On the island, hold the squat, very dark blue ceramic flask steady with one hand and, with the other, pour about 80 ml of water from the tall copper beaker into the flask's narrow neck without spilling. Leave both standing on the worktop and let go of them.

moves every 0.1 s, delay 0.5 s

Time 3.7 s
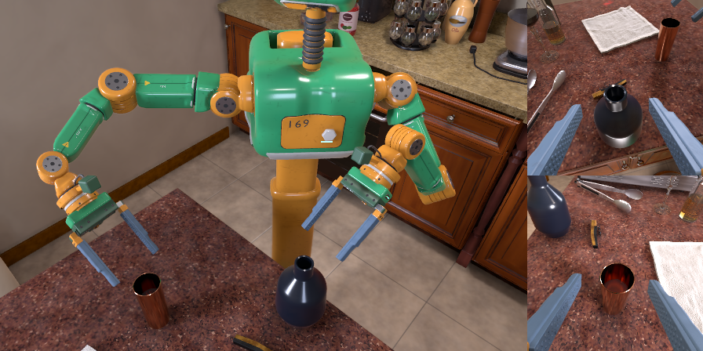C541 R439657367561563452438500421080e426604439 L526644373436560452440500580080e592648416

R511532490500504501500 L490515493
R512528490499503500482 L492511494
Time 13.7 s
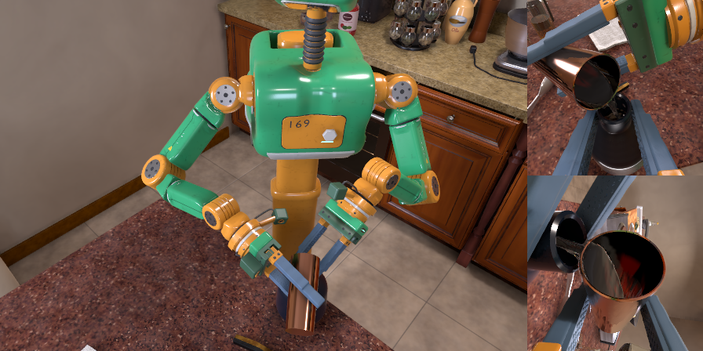C541 R521653343568530434514405471048e446643419 L516657365436559451440500580037e586653418

hold
hold
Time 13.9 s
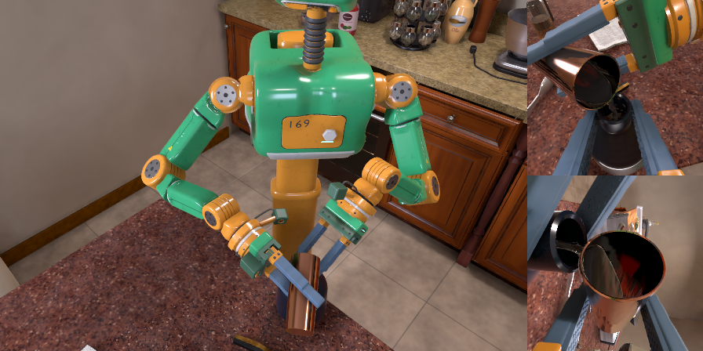C541 R521653343568530434514405471048e446643419 L516657365436559451440500580037e586653418

R501498501498500500500
R501498501497500500500
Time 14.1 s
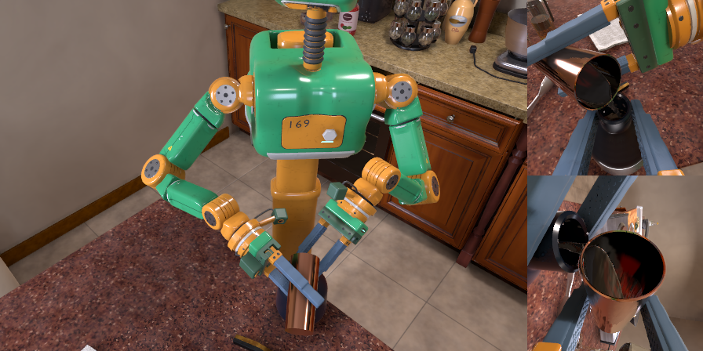C541 R521653343568530434514405471048e446643420 L516657365436559451440500580037e586653418

R501498501497500500500
R501498501497500500500
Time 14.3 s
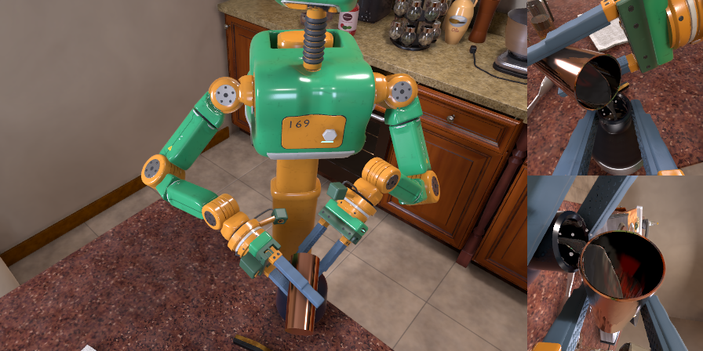C541 R521653343568530434514405471048e446643420 L516657365436559451440500580037e586653418

R500498501
R500498501498500501500
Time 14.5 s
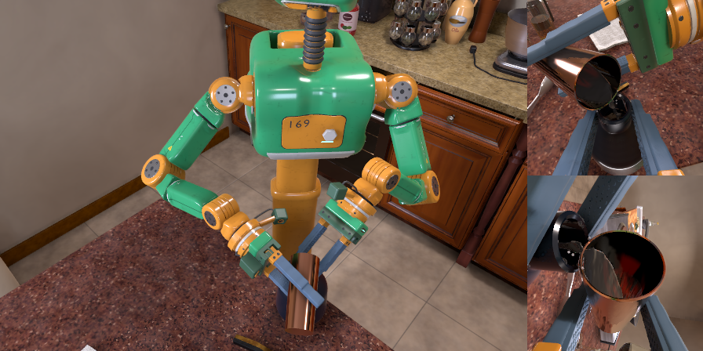C541 R521653343569529433514405473048e446643420 L516657365436559451440500580037e586653418

hold
R501499502499500500500
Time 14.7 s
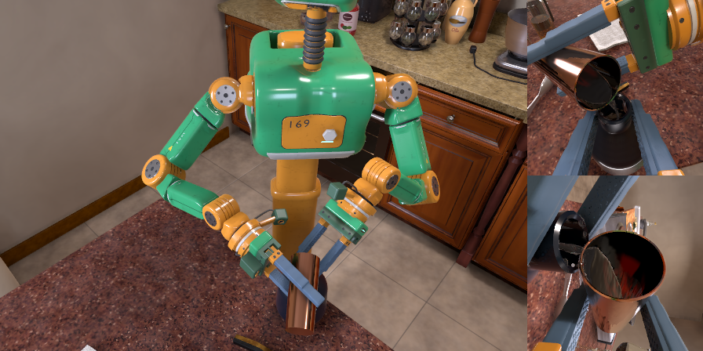C541 R521653343569528433514404474048e446644420 L516657365436559451440500580037e586653418

R501499502499500500500
R501499501499500500500
